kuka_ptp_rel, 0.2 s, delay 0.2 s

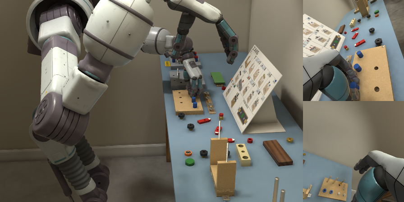R joints 31 70 35 117 70 -111 25, 470 -601 1352, 1 1 -100, 96 -26 1, 119, tips 21 -14 152, 30 130 154, 6 130 155. L joints 25 57 -25 112 75 -60 -33, 543 289 846, -1 0 -100, -50 86 1, 11, tips 21 -41 153, 34 -72 155, 9 -72 154. Torso joints 530. Base. Camera 331 -1613 1696, 0 91 -42, 100 -2 -3

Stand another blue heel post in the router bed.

R: PTP_REL {A1 -0.02, A2 -0.04, A3 0.07, A4 0.02, A5 -0.01, A6 -0.04, A7 -0.02}
L: PTP_REL {A1 0.47, A2 1.02, A3 0.67, A4 1.21, A5 0.87, A6 -0.82, A7 0.95}
L: GRIP(0.0)
L: SET_thumb({thumb_x 0.2, thumb_y 1.1, thumb_z 0.5})
L: SET_index({index_x -0.1, index_y 1.0, index_z 0.2})
